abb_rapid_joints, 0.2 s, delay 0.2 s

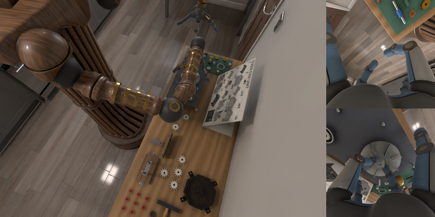R joints 7 74 -92 94 73 -89 3, 577 159 972, 0 0 -100, 10 99 0, 18, tips 0 -19 178, 119 0 176, 1 18 178, -119 0 176. L joints 81 99 -110 108 -87 68 -69, 556 554 1018, 0 0 -100, -7 -100 0, 30, tips 0 25 163, 146 0 158, 0 -25 163, -144 0 160. Torso joints 421. Base. Camera 558 -538 1938, -11 39 -91, 98 22 -2
T_ROB_R: MoveAbsJ [7.3,73.6,-91.5,94.0,73.4,-89.4,2.9], vmax, fine, tool0;
T_ROB_R: g_MoveTo 17.6;
T_ROB_R: Set_thumb [0.0,-19.1,178.0];
T_ROB_R: Set_index [119.1,0.0,176.1];
T_ROB_R: Set_middle [0.5,18.1,178.3];
T_ROB_R: Set_ring [-119.2,0.0,176.0];
T_ROB_L: MoveAbsJ [81.4,99.0,-110.0,108.2,-87.4,68.4,-69.3], vmax, fine, tool0;
T_ROB_L: g_MoveTo 30.1;
T_ROB_L: Set_thumb [0.0,24.9,163.2];
T_ROB_L: Set_index [145.8,0.0,157.6];
T_ROB_L: Set_middle [0.2,-24.8,163.0];
T_ROB_L: Set_ring [-143.8,0.1,159.6];
Set_torso [421.0];
Set_base [0.0,0.0,0.0];

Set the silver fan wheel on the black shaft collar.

T_ROB_R: MoveAbsJ [7.3,73.3,-91.7,93.9,73.0,-89.3,2.9], vmax, fine, tool0;
T_ROB_R: g_MoveTo 2.5;
T_ROB_R: Set_thumb [0.0,-0.3,167.0];
T_ROB_R: Set_index [118.8,0.0,176.2];
T_ROB_R: Set_middle [0.0,-9.4,160.2];
T_ROB_R: Set_ring [-118.9,0.0,176.2];
T_ROB_L: g_MoveTo 30.4;
T_ROB_L: Set_thumb [0.0,25.0,163.3];
T_ROB_L: Set_index [145.9,0.0,157.5];
T_ROB_L: Set_middle [0.2,-25.0,163.2];
T_ROB_L: Set_ring [-147.0,0.1,156.5];
Set_base [0.0,0.1,0.0];
